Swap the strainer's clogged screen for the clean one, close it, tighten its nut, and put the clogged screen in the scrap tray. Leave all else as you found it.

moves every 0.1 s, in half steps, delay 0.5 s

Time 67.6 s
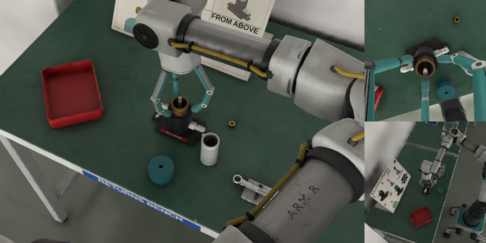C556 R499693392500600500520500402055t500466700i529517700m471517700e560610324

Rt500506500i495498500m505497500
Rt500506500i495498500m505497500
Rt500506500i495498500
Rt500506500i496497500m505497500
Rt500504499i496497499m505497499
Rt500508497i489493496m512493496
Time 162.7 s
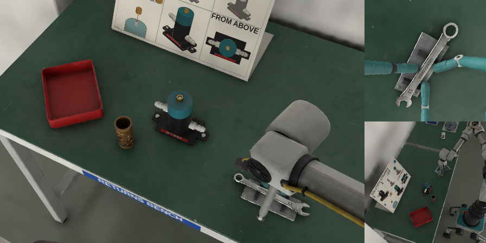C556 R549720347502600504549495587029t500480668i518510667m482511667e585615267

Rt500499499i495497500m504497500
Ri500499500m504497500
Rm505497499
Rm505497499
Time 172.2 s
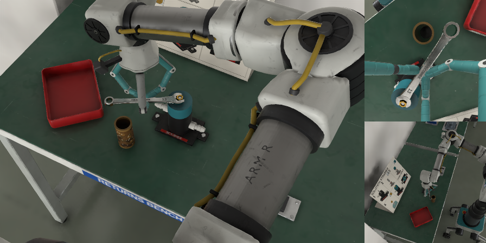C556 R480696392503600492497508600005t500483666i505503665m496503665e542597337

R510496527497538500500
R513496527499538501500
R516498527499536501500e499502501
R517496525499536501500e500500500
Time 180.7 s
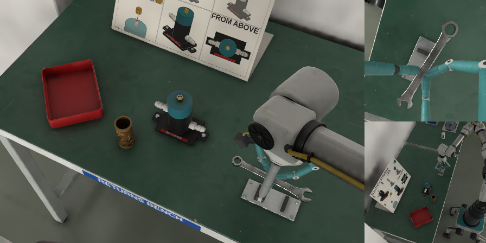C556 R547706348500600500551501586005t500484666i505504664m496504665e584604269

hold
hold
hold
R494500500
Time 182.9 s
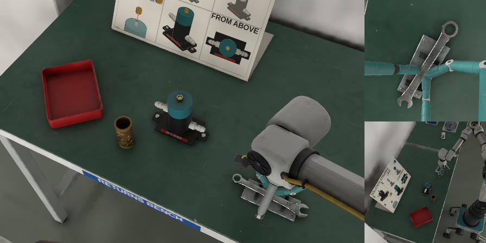C556 R548720346500600500551500586007t500482667i505505665m496504665e585615269

R499498499t500499501m493503501
Rt500503501i504501502
Rt500505500m501500501
Ri502500502
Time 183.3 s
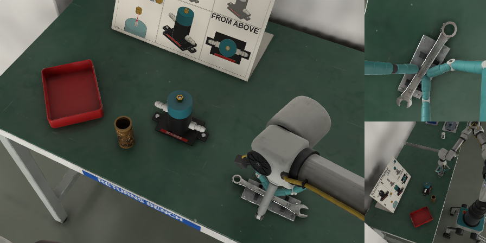C556 R548720346500600500551500586014t500479666i508506665m493506666e585615269

Rt500502500
hold
R497494500
R497490500i502500501
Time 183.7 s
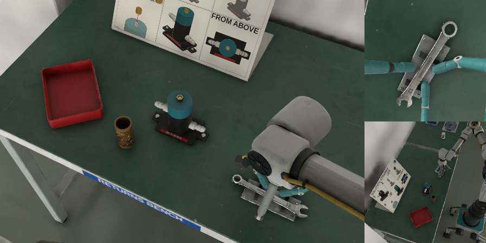C556 R548719346500600500551500586031t500476667i517511667m482511667e585615268

R497484500i503500501
R497478500
R497470497i501499500
R497466497i499500499
R499462499i498500499
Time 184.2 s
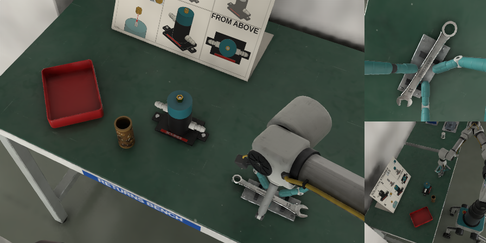C556 R548719346500600500551500586029t500479667i517511667m482511667e585615268

R497464500
R497472500
hold
hold
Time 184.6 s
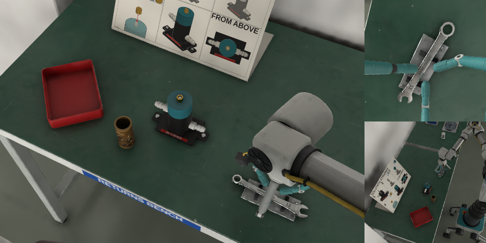C556 R548716346500600500551500586030t500479667i520511668m482511667e585615268

hold
hold
R496476502t500494500i505503500m494503500
R489454503t500489506i510506506m490505506
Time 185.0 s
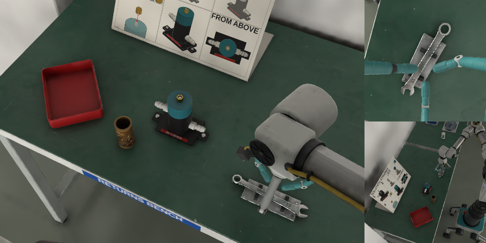C556 R548711346500600500551500586029t500479667i518511667m482511667e585613266

R472428512t500488510i510506510m489506510
R448416522
R423418534i502501504e487448554
R402424544
R386436549
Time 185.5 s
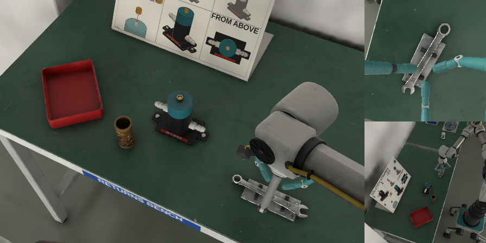C556 R548710346500600500551500586031t500478667i519511667m481511667e585612266

R378446552
R372460552e458458613
R371468554e451462614
R370476555e446464611
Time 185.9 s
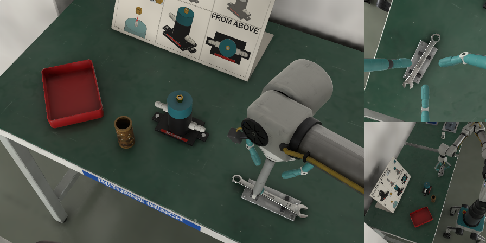C556 R541698349500600500551500586055t500466677i529517677m470517677e584607270

R368480556
R370486558
R370490558
R370498555
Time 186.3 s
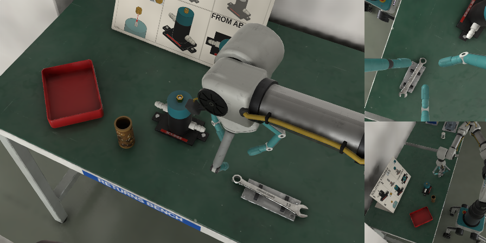C556 R523689357501600500551500586055t500466677i529517677m470517677e578598288

R371504554e416494599
R381510549
R392512546
R412520537
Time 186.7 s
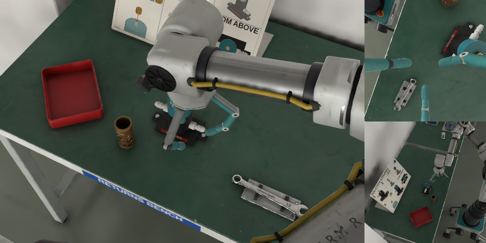C556 R499686368501600499551500586055t500466677i529517677m470517677e564592313

R430526530
R454532519
R473532510
R487524502
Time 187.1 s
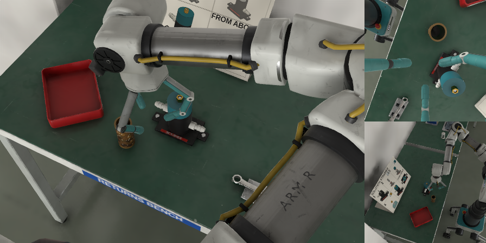C556 R481686376501600499551500586055t500466677i529517677m470517677e553591325

hold
hold
hold
hold
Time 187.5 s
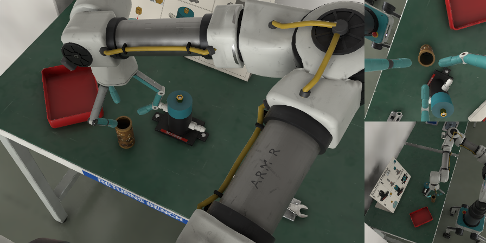C556 R468691382501600499551500586055t500466677i529517677m470517677e543595336

R500512500
R500526500
R500542500
R497548500
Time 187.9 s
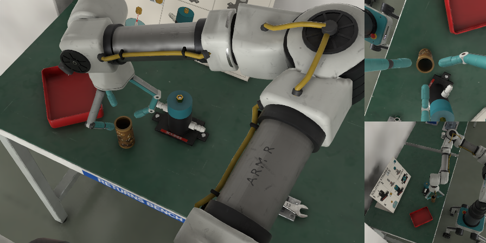C556 R467693382500600500551500586055t500466677i529517677m470517677e543596336

R496548499e496524510
R496542499
R499534499
R497524500
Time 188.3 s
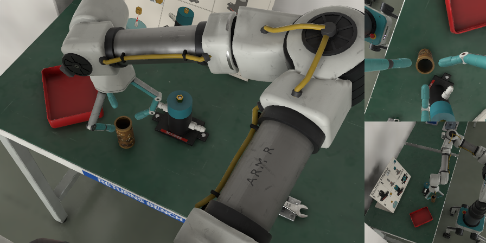C556 R468696382500600500551500586055t500466677i529517677m470517677e543597336

R497514500
R497506500
hold
hold
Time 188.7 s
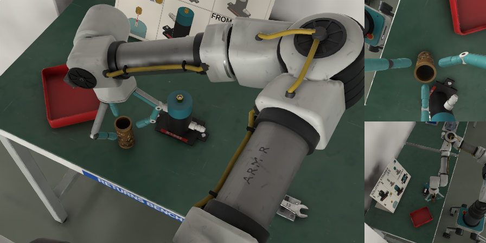C556 R467704382500600500551500586055t500466677i529517677m470517677e542601338

hold
Rt500505490i496497490m505497490
hold
Rt500505492i496498492
